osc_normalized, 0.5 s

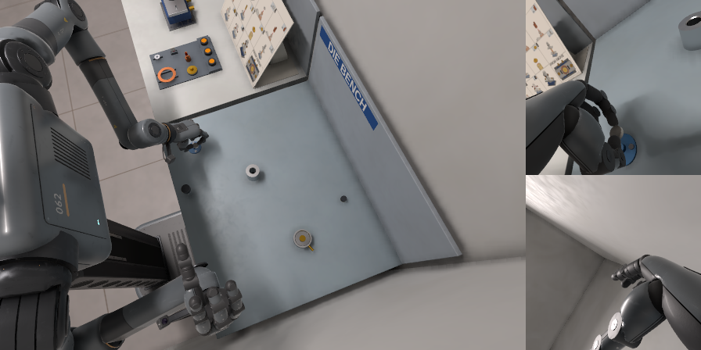R 302 -243 1331, 10 70 70, 26 -70 67, 96, tips 17 -13 122, 29 106 123, 6 107 125, -18 107 121. L 315 225 826, 0 1 -100, -94 -35 0, 6, tips 18 -29 108, 25 -58 110, 6 -44 70, -13 -41 62. Camera 402 -292 1772, 9 32 -94, 94 -35 -3

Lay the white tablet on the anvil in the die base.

[0.000, 0.000, 0.000, 0.000, 0.000, 0.000, -1.00, 0.000, 0.000, 0.000, 0.000, 0.000, 0.000, 0.000, 0.000, 0.000, 0.000, 0.000, 0.000, 0.299, -0.545, 0.433, -0.008, 0.010, -0.129, 1.00, 0.000, 0.000, 0.000, 0.000, 0.000, 0.000, 0.000, 0.000, 0.000, 0.000, 0.000, 0.000]
